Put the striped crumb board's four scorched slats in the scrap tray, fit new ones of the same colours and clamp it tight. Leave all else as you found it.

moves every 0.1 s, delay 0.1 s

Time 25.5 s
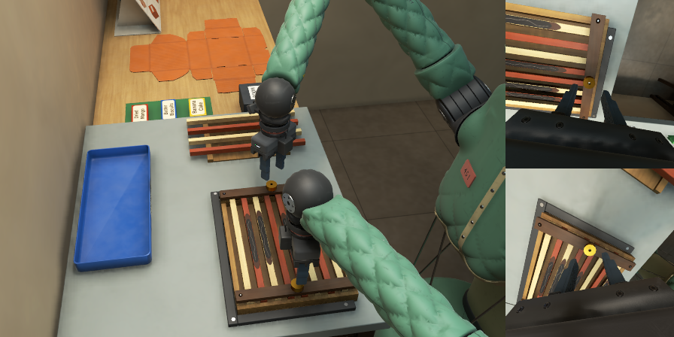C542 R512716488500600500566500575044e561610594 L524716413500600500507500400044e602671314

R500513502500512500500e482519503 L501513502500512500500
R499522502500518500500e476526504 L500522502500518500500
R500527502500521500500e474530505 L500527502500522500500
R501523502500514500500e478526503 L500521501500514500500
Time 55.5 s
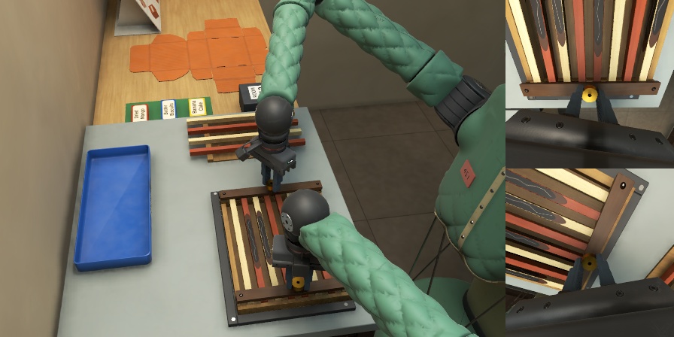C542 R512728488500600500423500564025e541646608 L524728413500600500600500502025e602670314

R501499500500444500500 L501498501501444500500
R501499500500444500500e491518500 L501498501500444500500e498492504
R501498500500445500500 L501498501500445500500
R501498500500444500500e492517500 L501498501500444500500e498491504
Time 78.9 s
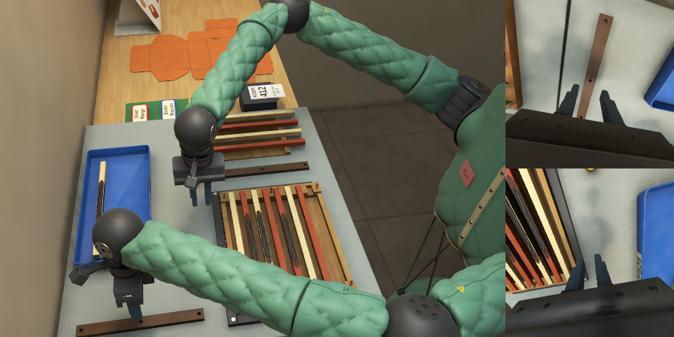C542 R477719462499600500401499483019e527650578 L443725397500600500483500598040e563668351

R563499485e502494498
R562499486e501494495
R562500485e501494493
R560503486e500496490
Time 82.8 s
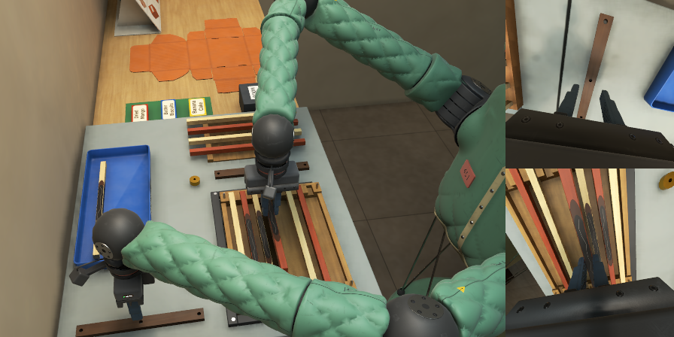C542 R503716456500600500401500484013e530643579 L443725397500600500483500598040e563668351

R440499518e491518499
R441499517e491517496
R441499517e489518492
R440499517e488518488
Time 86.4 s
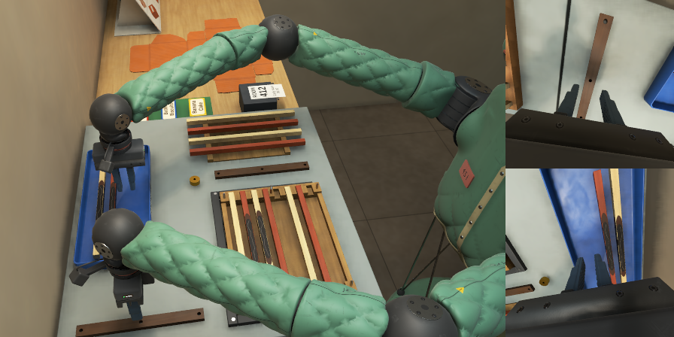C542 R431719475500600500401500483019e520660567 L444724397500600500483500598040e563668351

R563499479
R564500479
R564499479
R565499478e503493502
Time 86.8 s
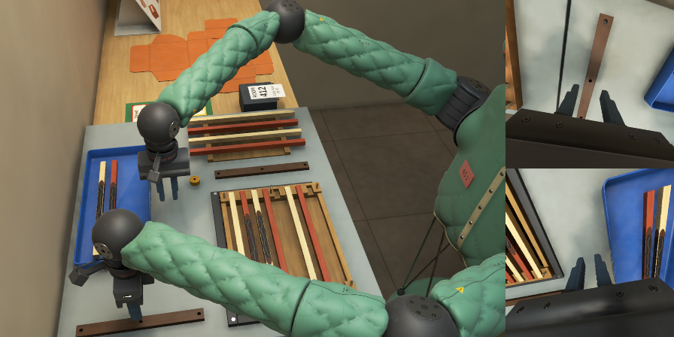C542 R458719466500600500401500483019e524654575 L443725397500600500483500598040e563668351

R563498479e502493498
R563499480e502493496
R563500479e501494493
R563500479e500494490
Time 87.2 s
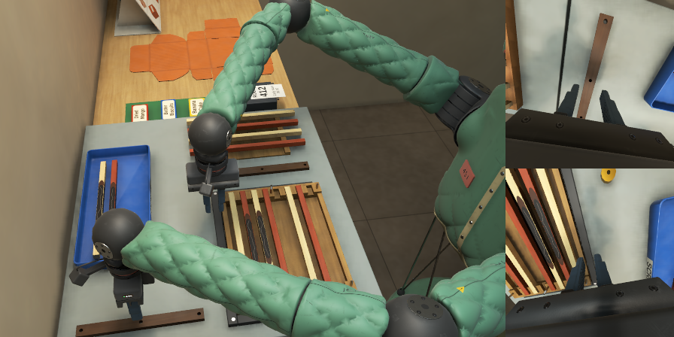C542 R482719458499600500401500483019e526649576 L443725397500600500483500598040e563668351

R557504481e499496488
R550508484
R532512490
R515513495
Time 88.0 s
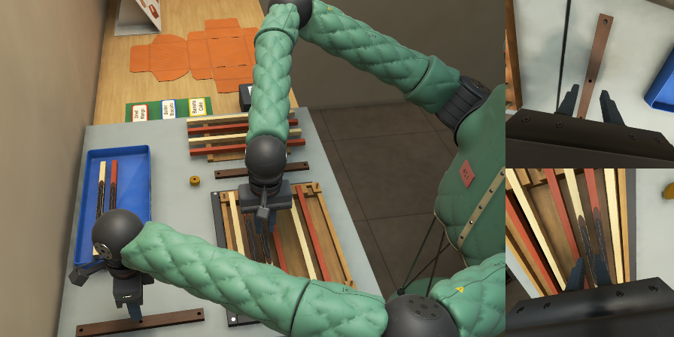C542 R507725449500600500401500483019e527646572 L443725397500600500483500598040e563668351

hold
hold
hold
R501505501
R502511501
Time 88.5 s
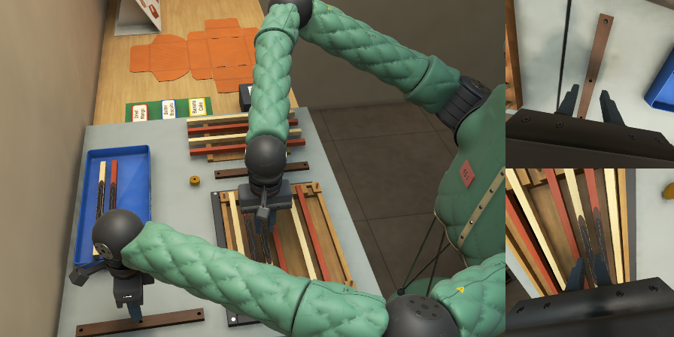C542 R507726449500600500401500483019e526647572 L443725397500600500483500598040e563668351

R502516501
R501517501500501501500
R501514501
R501509501
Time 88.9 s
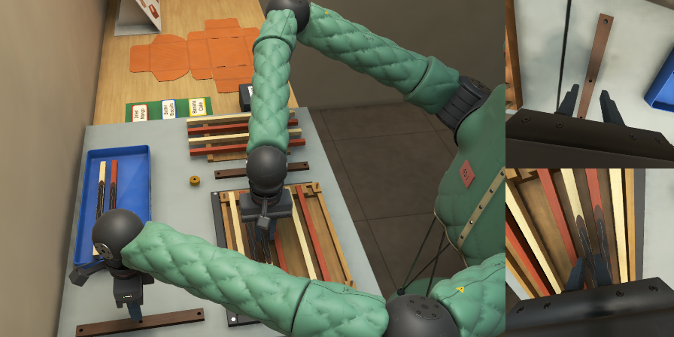C542 R507733449500600500401500484019e525650571 L443725397500600500483500598040e563668351

R501504501
hold
hold
R500498501500500500488
Re498503496
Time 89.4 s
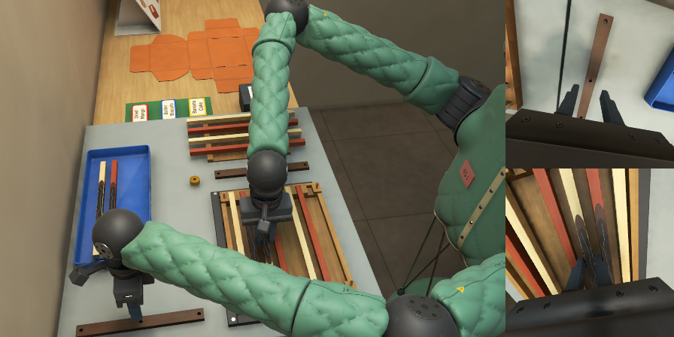C542 R507735449500600500401500484019e525651571 L443725397500600500483500598040e563668351

hold
hold
R501498501
R501495501
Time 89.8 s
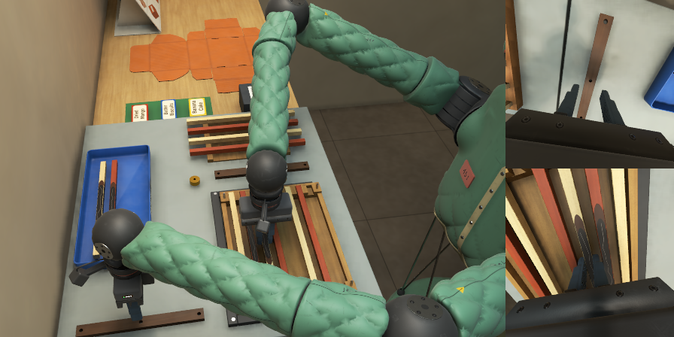C542 R507735449500600500401500484013e525650571 L443725397500600500483500598040e563668351

R501489501
R501480501
R499473501
R491465505
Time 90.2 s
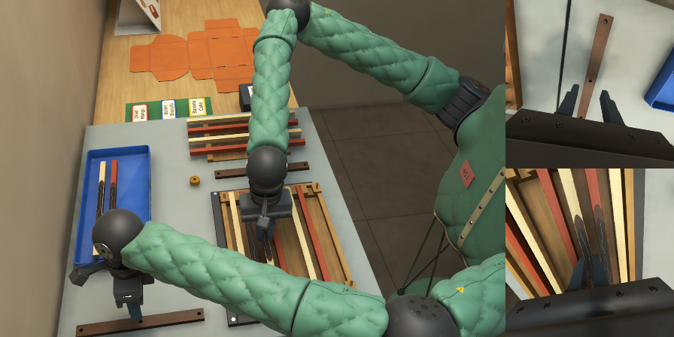C542 R507730449500600500401500484013e526648571 L443725397500600500483500598040e563668351

R479462510e503495504
R463472515e500501505
R451487519e496511504
R445497522e493517503
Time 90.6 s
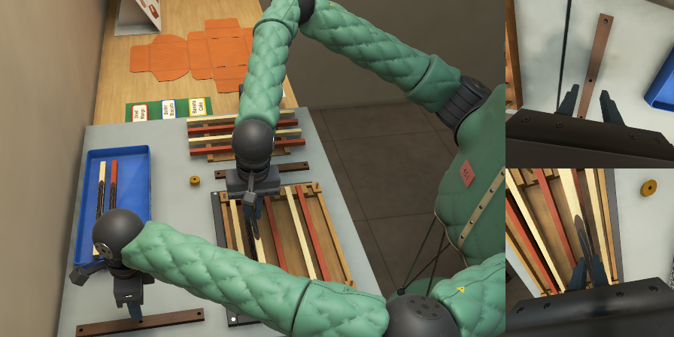C542 R495716454500600500401500484013e528646576 L444724397500600500483500598040e563668351

R443499523500500500500e492518501
R444498523e491517497
R445498522e491517494
R445499522e490518490
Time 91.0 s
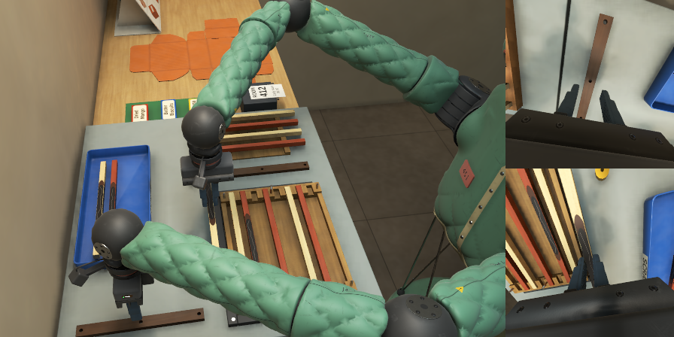C542 R473716462501600500401501484013e526650577 L443725397500600500483500598040e563668351

R445499521e490518486
R444499521e489518482
R445499522e488519478
R445500522e488520475
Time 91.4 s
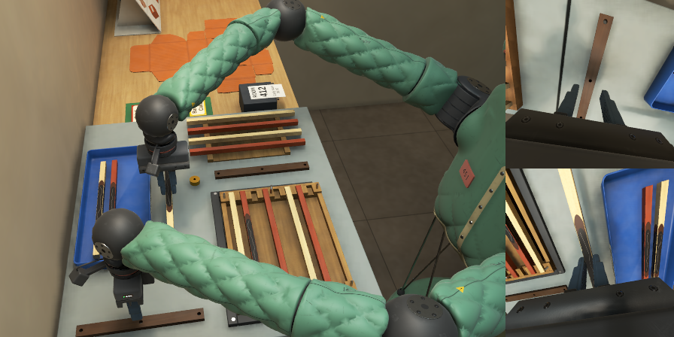C542 R448716472501600500401501484013e523655574 L443725397500600500483500598040e563668351

R446505521e486524470
R453519517500499501500e485529469
R464534514
R481540507
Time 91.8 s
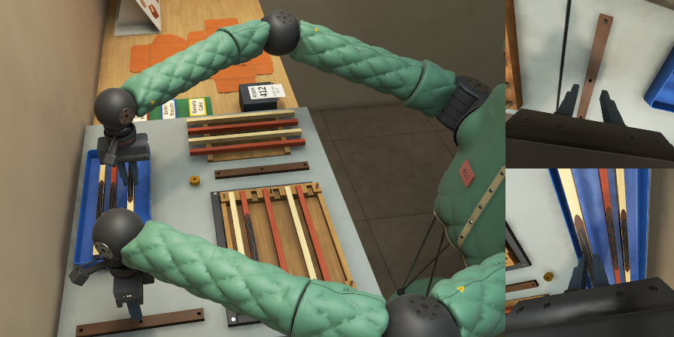C542 R422722481501600500401501484013e518666565 L443725397500600500483500598040e563668351

R494540503
R501528500
R502514500
R502506500
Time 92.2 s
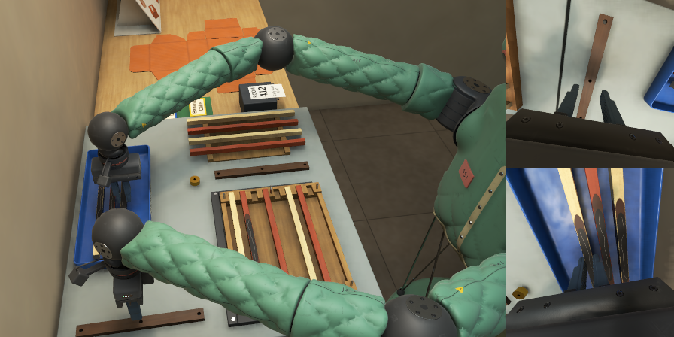C542 R419737483500600500401500483013e516671565 L443725397500600500483500598040e563668351

hold
hold
R501500500500500500510
R501500500500500500506
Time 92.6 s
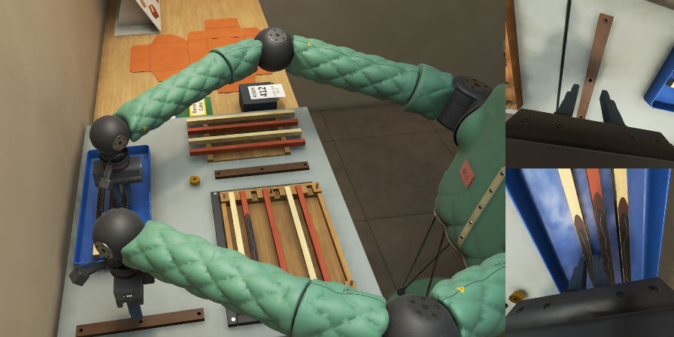C542 R419738483500600500401500483013e516672565 L443725397500600500483500598040e563668351

hold
hold
R502496500
R501491501
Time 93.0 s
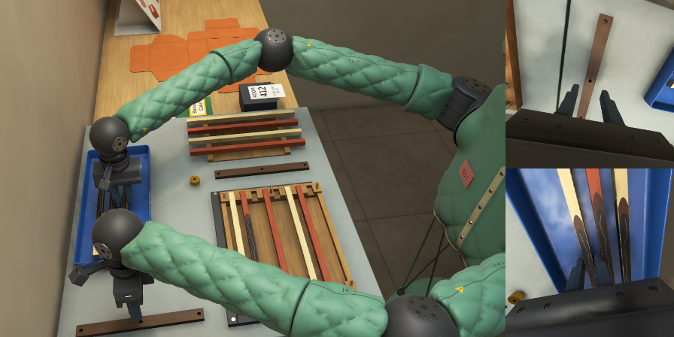C542 R419739482500600500401500483019e516672565 L443725397500600500483500598040e563668351

R501484501
R502471500
R506461498e501489486
R522461492
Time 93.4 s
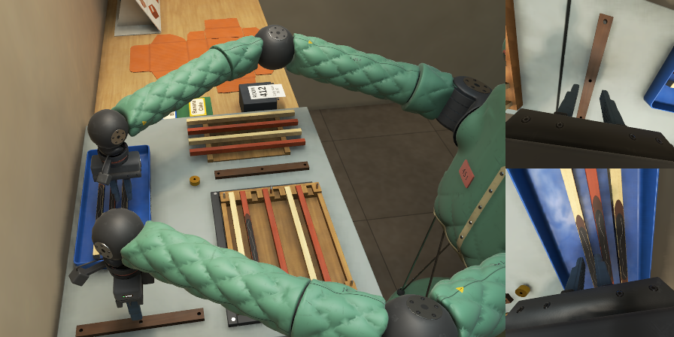C542 R419732482500600500401500483019e517670565 L443725397500600500483500598040e563668351

R539468484
R550481480
R554493478
R555499477e503494504
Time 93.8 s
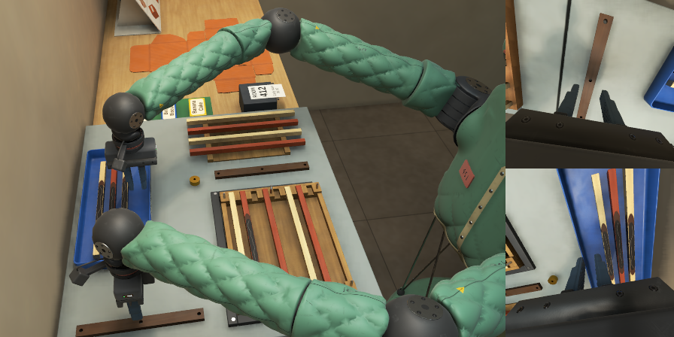C542 R434719476500600500401500483019e521660570 L444724397500600500483500598040e563668351

R557500476e503493502
R556498477e502495500
R556499477e501496497
R557499476e501495494
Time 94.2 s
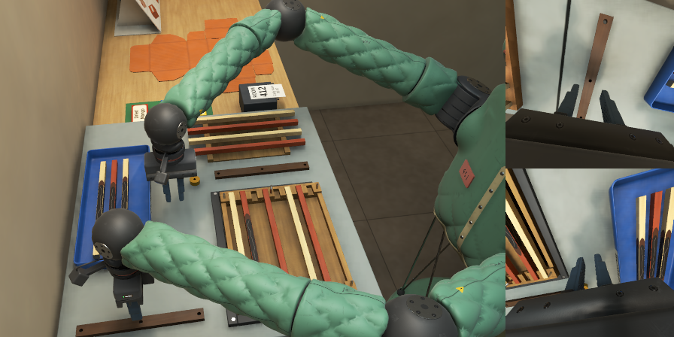C542 R461719465499600500401500483019e525653575 L443725397500600500483500598040e563668351

R555499477e500496492
R557499476e499496490
R556500477e499496488
R548504480e498499487
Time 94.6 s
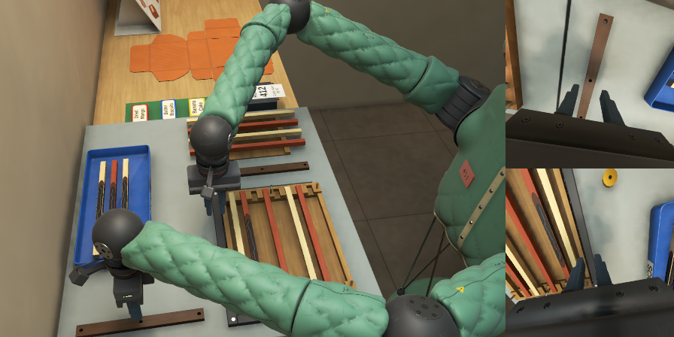C542 R485719454499600500401499483019e526648573 L443725397500600500483500598040e563668351

R541509483e496503487
R526512490e494507490
R513512496e494509493
R503506500
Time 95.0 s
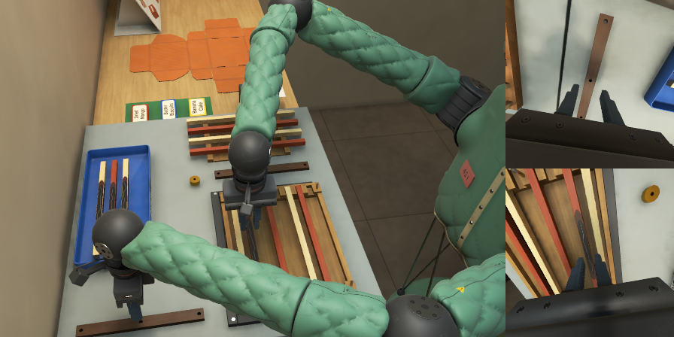C542 R500724448500600500401500483019e526647570 L443725397500600500483500598040e563668351

R501501501
hold
hold
hold
hold
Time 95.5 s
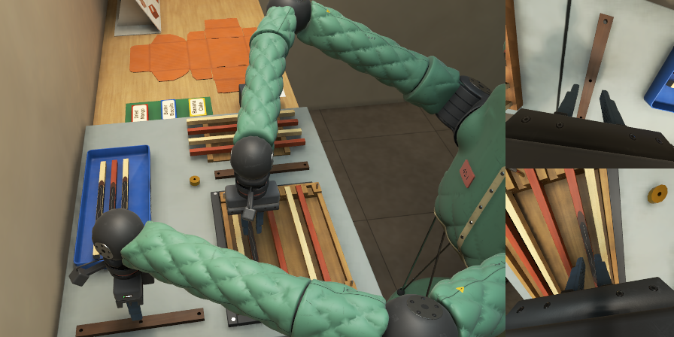C542 R500725448500600500401500483019e526647570 L443725397500600500483500598040e563668351

hold
hold
hold
R501498502
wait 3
R501505501500501500500
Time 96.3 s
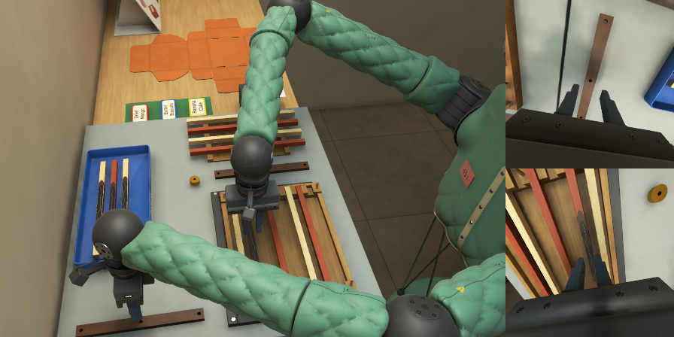C542 R500725448500600500401500483019e526647570 L443725397500600500483500598040e563668351

R501512501
R501517501
R501518500
R501514500
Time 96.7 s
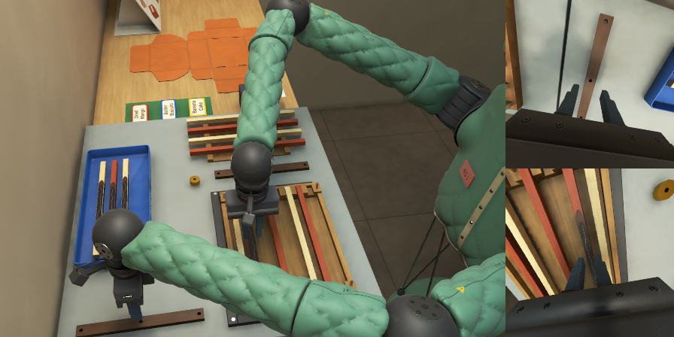C542 R500730448500600500401500484019e525650570 L443725397500600500483500598040e563668351

R501509501
R501504501
R501500501
hold
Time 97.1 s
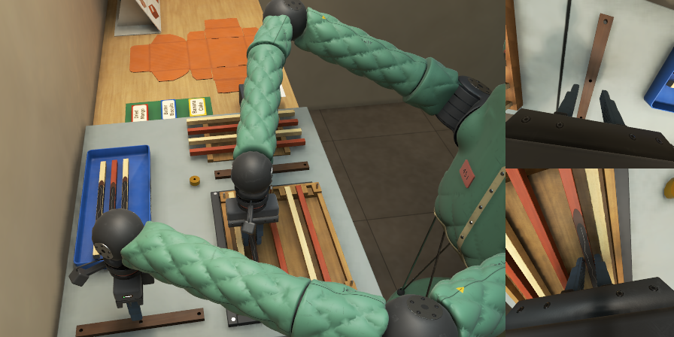C542 R500735448500600500401500484019e524652570 L443725397500600500483500598040e563668351

hold
R501498501499500500488
hold
R501499501
hold
R501496501
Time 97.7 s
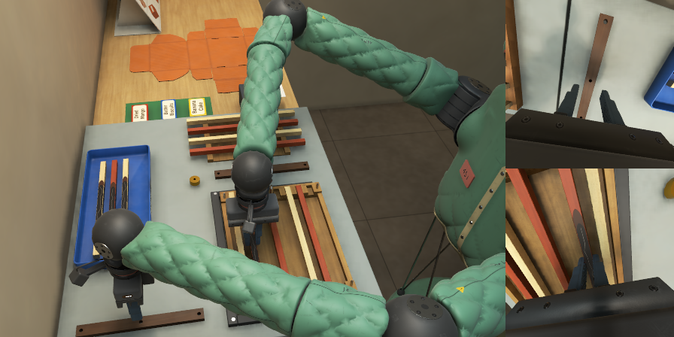C542 R500735448500600500401500484013e524652570 L443725397500600500483500598040e563668351

R501492501
R501484501e501496496
R501475501
R494466504
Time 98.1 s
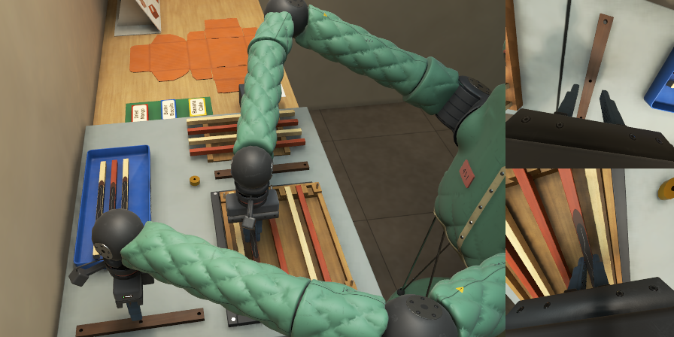C542 R500730448500600499401500484013e524650570 L443725397500600500483500598040e563668351

R483461510
R469467517
R456481523
R448494527e495513504
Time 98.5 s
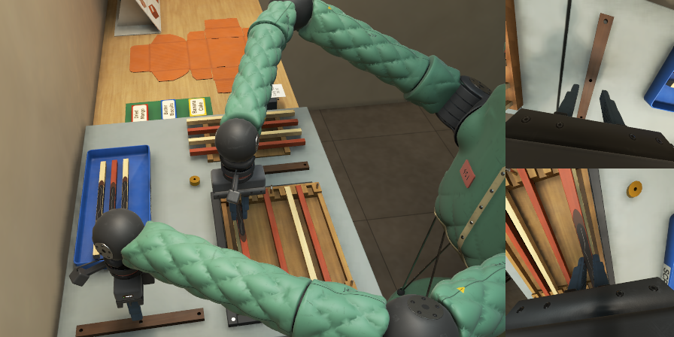C542 R487716455501600499401500484013e527648575 L444725397500600500483500598040e563668351

R446499528e494514502
R446498528e492516498
R448499527e492517496
R446499527e491517493
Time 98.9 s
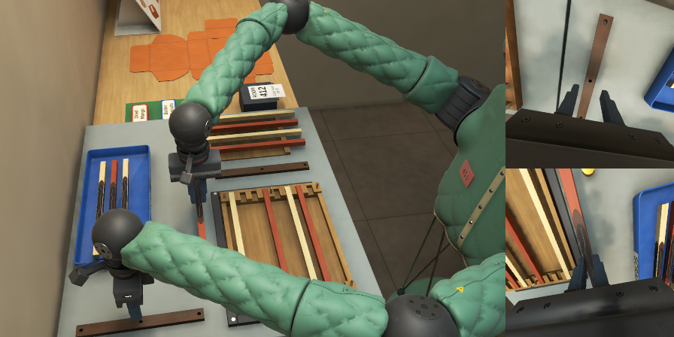C542 R463716466501600499401501484013e525652577 L443725397500600500483500598040e563668351

R446498527
R447500527
R446502527
R452512524
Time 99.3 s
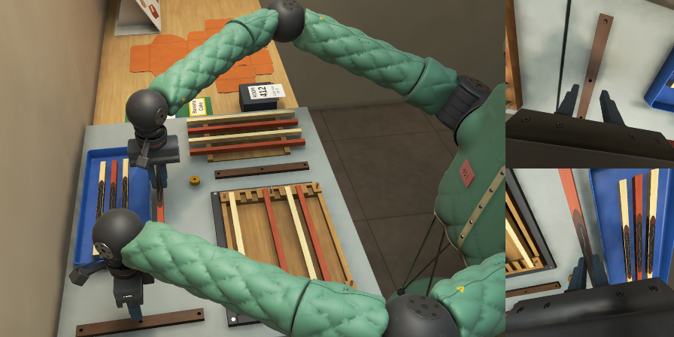C542 R441716477501600499401501484013e523656576 L443725397500600500483500598040e563668351

R462529519
R475540513e488528484
R490541505
R499533500
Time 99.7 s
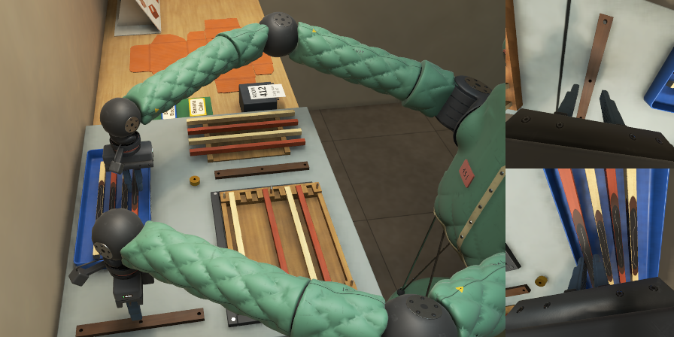C542 R426732484501600499401501484013e519667573 L443725397500600500483500598040e563668351

R502520499
R502510500
hold
hold
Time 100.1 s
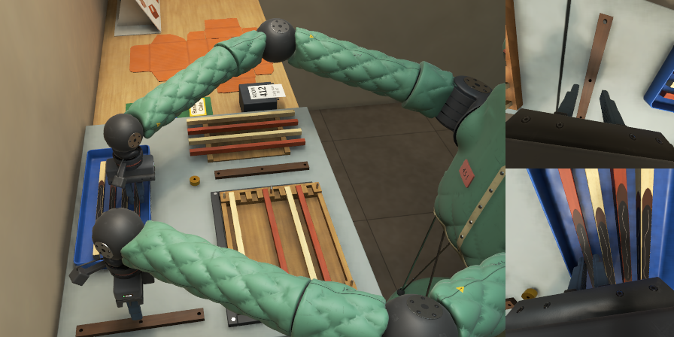C542 R427738484500600499401500484013e518670573 L444724397500600500483500598040e563668351

hold
R501500500500500500510
R501500500500500500506
hold
hold
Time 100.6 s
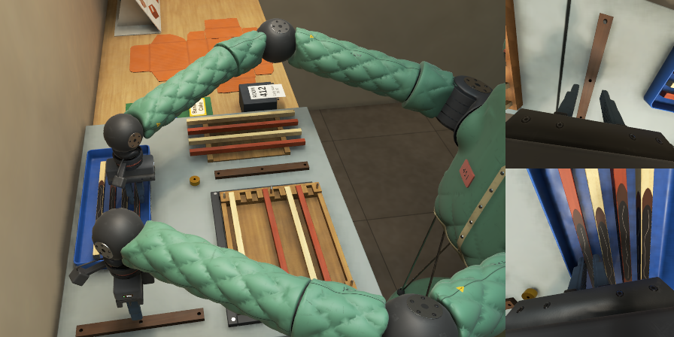C542 R427738484500600500401500484022e518670573 L443725397500600500483500598040e563668351

hold
hold
R502494500
R501488500
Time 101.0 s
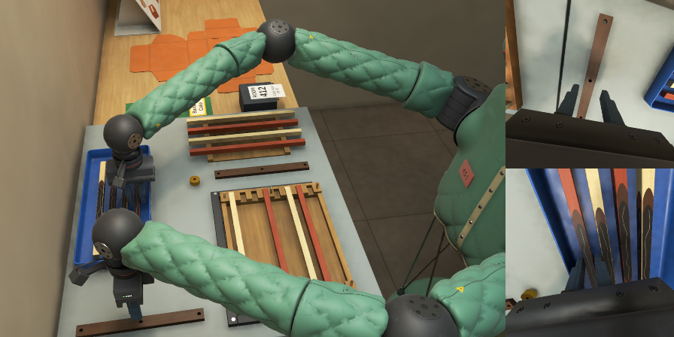C542 R427739484500600500401500484019e518670573 L443725397500600500483500598040e563668351

R501476501
R503462503500502501500
R513458511500508500500
R527464524500518500500e511482522
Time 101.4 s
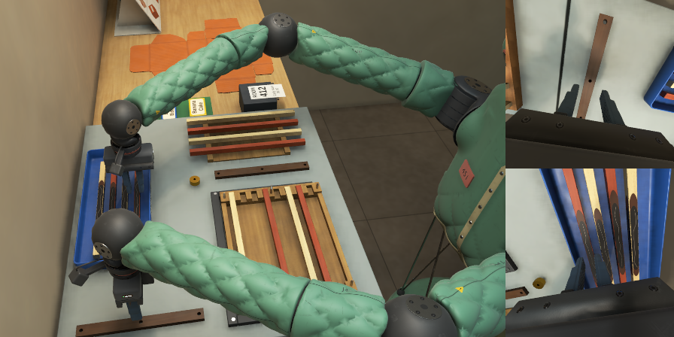C542 R427727485500600500401500487019e519666573 L443725397500600500483500598040e563668351

R537476536500526500509e516483537
R542488541500530500500e519489544
R544497543500531499500e520494546
R545500543500532499500e523496547
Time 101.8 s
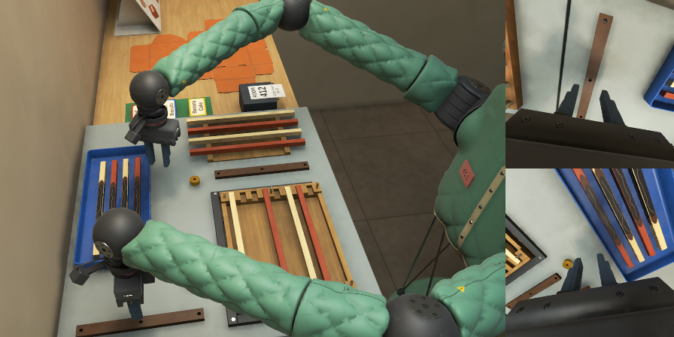C542 R444718500499600500404499526028e528656592 L444724397500600500483500598040e563668351

R545500542500532499500e524498545
R547499542500532499500e526499543
R547499543500532499500e529500543
R546499542500531499500e529503541
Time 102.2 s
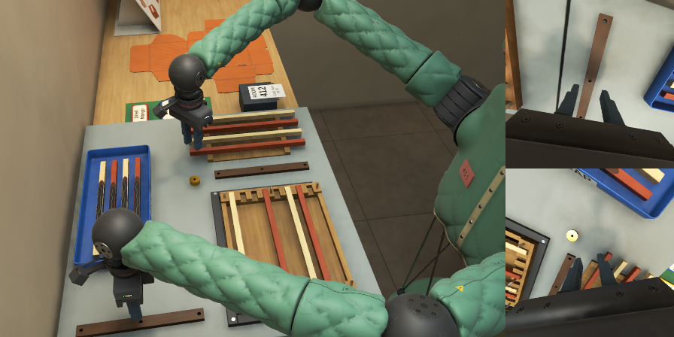C542 R466719521499600499431500572028e546653621 L443725397500600500483500598040e563668351

R546499542500532499500e531505541
R545500541500532499500e532507539
R543500539500528499500e531510536
R539500536500522499500e529512532
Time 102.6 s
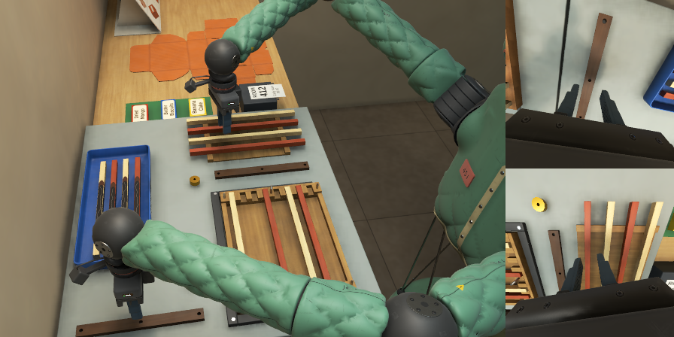C542 R485719540499600499470501595028e563655640 L443724397500600500483500598040e563668351

R531500529501515499500
R521500518501507499500
R511500509
R504500503
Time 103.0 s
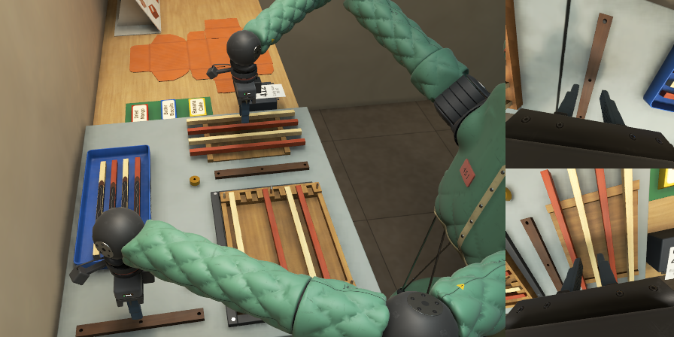C542 R494719549500600499484501599028e572660649 L443724397500600500483500598040e562669351

R502499500500500500500
hold
hold
hold
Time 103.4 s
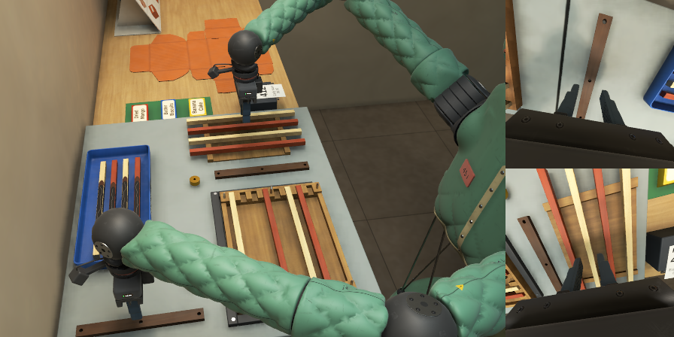C542 R494720549500600499484501599028e572660650 L443725397500600500483500598040e562669351

hold
R501498497
hold
hold
hold
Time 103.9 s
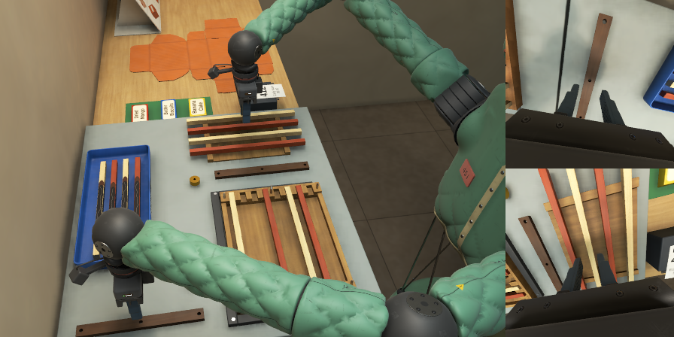C542 R494719548500600499484501599028e572660650 L443725397500600500483500598040e562669351

hold
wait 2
R502503499
R502509499
R501519499
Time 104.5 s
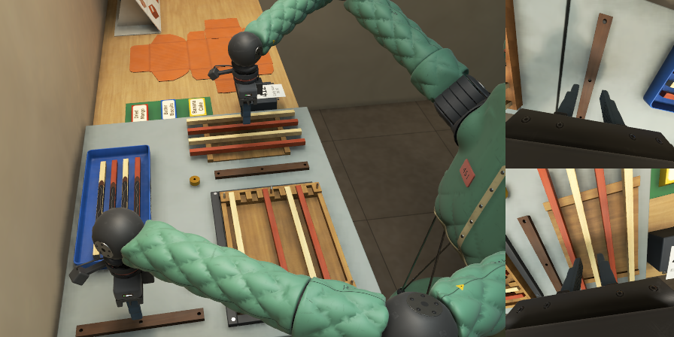C542 R495721548500600499484501599028e572660650 L443725397500600500483500598040e562668351

R501526499501501500500e488519499
R501527499
R501523499
R502516499
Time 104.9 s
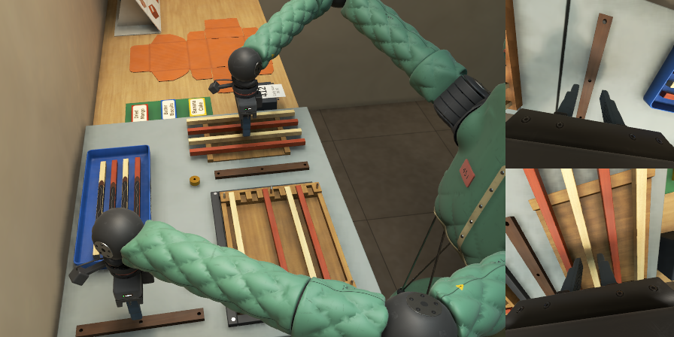C542 R494734548500600500485500599028e569667650 L443725397500600500483500598040e562669351

R502508499
R501502499
R501500500
hold
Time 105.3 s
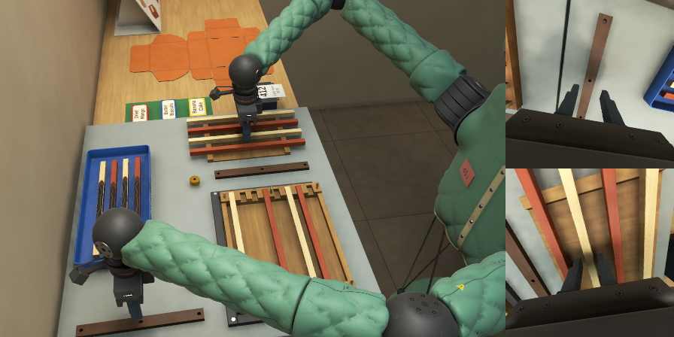C542 R495736548500600500485500599028e569668651 L443724397500600500483500598040e563669351

hold
R501498499500500500479
hold
hold
hold
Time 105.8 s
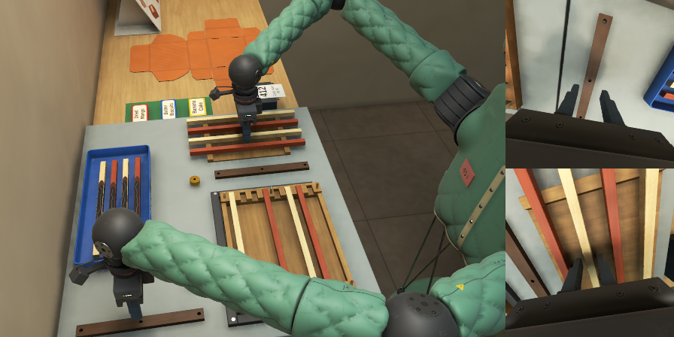C542 R495736548500600500484500599017e569668651 L443725397500600500483500598040e562669351

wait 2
R501497499
R501491499
R502483499
R503469497500502500500
